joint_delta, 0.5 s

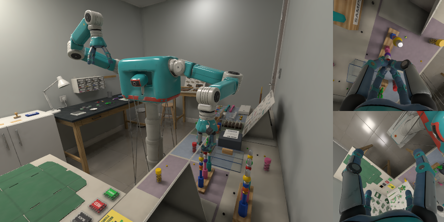R joints 105 35 -49 95 114 -115 2, 350 -60 517, 0 0 -100, 0 100 0, 126, tips 0 -73 123, 72 0 123, 0 72 123, -72 0 123. L joints 8 77 -12 96 -104 84 -10, 378 557 158, 6 0 -100, 93 -37 6, 5, tips 0 9 123, 10 0 122, 0 -10 122, -9 0 123. Torso joints 543. Base. Camera 935 734 496, -80 -52 -29, -53 85 -5

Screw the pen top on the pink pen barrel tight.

R499501500502500500501500 L502514486502517485171495t500480486i471500478m500527479r528500478 B500500500
